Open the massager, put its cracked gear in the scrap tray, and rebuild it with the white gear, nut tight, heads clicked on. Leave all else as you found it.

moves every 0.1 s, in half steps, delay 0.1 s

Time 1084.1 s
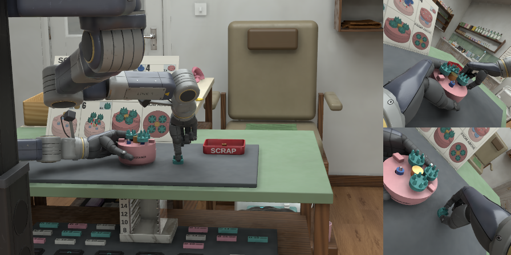C512 R489605674500600500493500600009t515529625i515562627m506543575r490540566l479540559e425548619 L461600676594525478473520406096t515509623i523393624m505397626r488398623l472403606e356588603

Rt503523491i504478490
Rt503526490i504478490m500500497r500500497l501500497
Rt503526490i505477490m500500497r500500497
Rt502524491m500500497r500500497l501501498
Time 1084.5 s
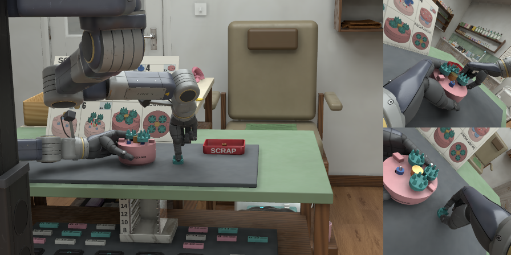C512 R489605674500600500493500600005t515531624i516560625m507544572r490540563l479540557e425548619 L461600676594525478473520406096t515509623i523393624m505397626r488398623l472403606e356588603

Rm500500497r500500497l500500498
Rm500500497r500500497l500500498
hold
R500498500m500500497r500501497l500501498
R500492500
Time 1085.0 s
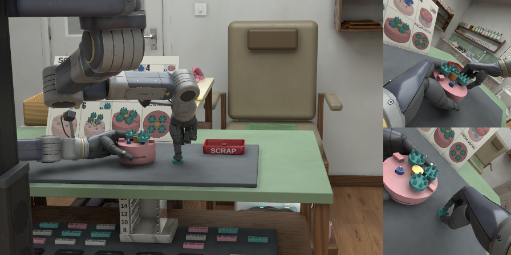C512 R489605674500600500493500600005t515531624i515560625m507544567r490540559l479540554e425548619 L461600676594525478473520406096t515509623i523393624m505397626r488398623l472403606e356588603

R499480498500498500500m500500497l500501498
R498452499500490500500m500500497r499501498l500501498
R491426498500480500500e508468519
R482414497500476500500e506460519
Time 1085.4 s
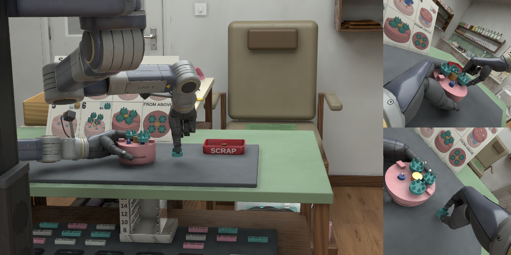C512 R489597674500600500488500599005t515531624i516560625m507544564r490541557l478541551e425547620 L461600676594525478473520406096t515509623i523393624m505397626r488398623l472403606e356588603

R472410498498476501500m500501499r500502499e498460513
R462412497498476501500e490460507
R451416496499476502500e482460501
R436428496499476502500e475466493
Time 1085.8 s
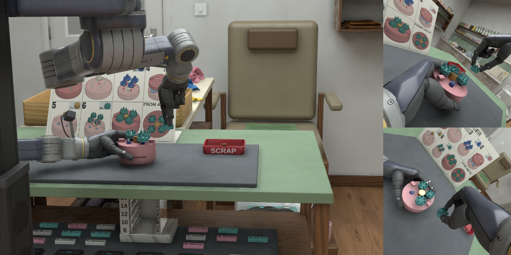C512 R482578673500600500470500595006t515532624i516560625m507545563r490543556l478542551e424538623 L461600676594525478473520406096t515509623i523393624m505397626r488398623l472403606e356588603

R425444495501476502500e468478483
R417474495500476500500e458492471
R417506494498476501500e459502466
R434546495499476502500
